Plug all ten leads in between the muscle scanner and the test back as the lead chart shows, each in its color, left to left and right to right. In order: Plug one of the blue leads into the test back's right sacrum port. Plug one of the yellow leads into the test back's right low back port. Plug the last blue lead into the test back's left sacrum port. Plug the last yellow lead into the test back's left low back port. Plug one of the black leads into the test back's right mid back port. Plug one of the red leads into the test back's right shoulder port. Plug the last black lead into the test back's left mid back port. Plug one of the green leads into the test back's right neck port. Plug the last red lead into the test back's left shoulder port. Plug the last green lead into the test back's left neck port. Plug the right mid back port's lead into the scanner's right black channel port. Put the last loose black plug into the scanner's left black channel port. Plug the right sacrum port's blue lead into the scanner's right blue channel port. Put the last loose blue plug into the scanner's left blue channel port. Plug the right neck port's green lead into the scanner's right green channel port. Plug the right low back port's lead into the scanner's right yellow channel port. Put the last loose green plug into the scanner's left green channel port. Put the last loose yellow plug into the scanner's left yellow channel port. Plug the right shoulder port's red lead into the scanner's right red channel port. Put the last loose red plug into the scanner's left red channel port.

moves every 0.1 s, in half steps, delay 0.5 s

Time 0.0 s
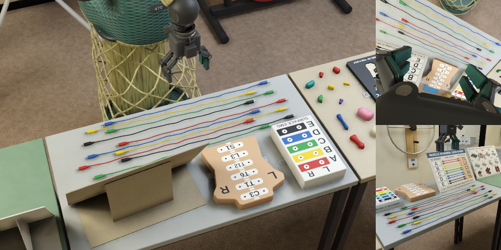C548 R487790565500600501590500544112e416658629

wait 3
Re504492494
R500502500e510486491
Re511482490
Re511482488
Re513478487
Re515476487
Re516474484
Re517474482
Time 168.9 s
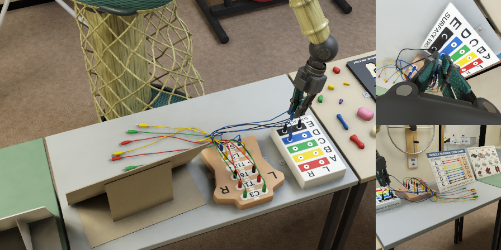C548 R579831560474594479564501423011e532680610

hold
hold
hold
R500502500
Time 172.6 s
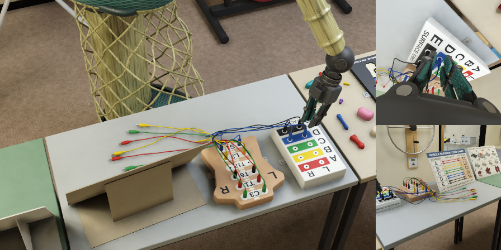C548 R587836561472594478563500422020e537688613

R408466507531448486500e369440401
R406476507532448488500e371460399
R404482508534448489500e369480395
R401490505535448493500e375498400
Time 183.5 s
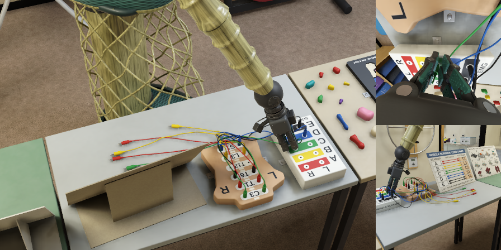C548 R569848541536593495501505600011e483693551

R484476503
R465456507501500502500
R442440515501502508500
R423436523501502523500e430448493
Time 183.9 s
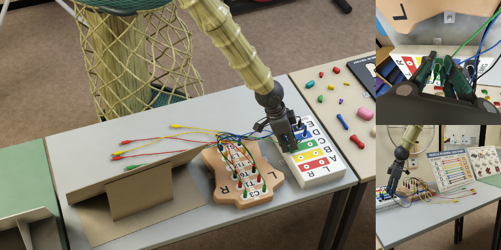C548 R569848541535594494501506600020e483693551

R409448531501502544500e441466492
R403466540504504559500e478476503
R401484545506504565500e518486515
R400496547505504568500e545494523
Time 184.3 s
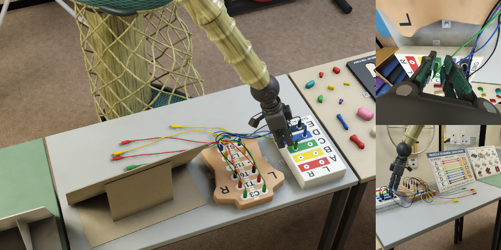C548 R562840542533594494502505600020e476684552

R396508548505506568500e562508524
R398516548504506566512e573524523
R399522545504506566500e581540522
R401528545507506567500e586556520
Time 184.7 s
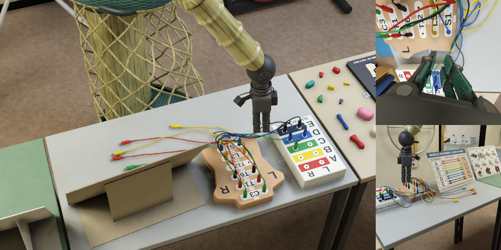C548 R541831550495600496502504600020e471677553

R405534543507506567500e590574519
R407542543507506567500e590594517
R408548540506506565500e585612515
R414552538506504557500e571614513
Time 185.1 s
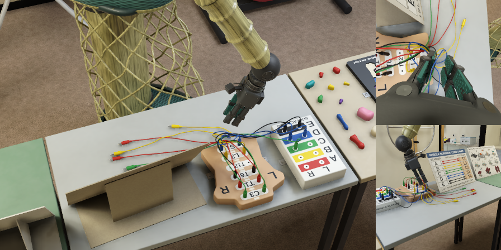C548 R518834560449586500505502600032e484681558

R424554533502502539500e549598507
R438550524500502521500
R457542516501500508500
R473530509501500502500
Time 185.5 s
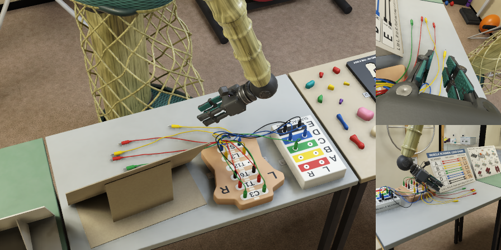C548 R497843569415552507509500600032e503699561

R489514504
hold
hold
hold
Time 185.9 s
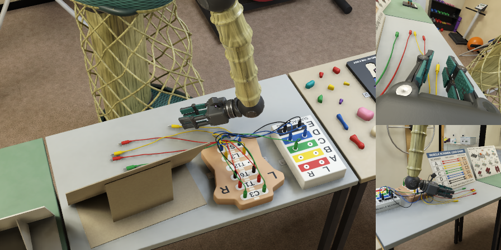C548 R484854574407535509510501600032e510716562

hold
R499500503500500500488
R496502506
R494504508
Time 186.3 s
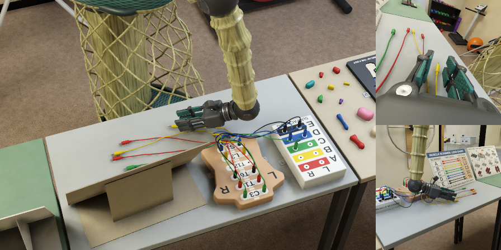C548 R482856575407535509510501600032e510717562

R494506508500498500500
R496506506
R495506504
R494508502
R494508502
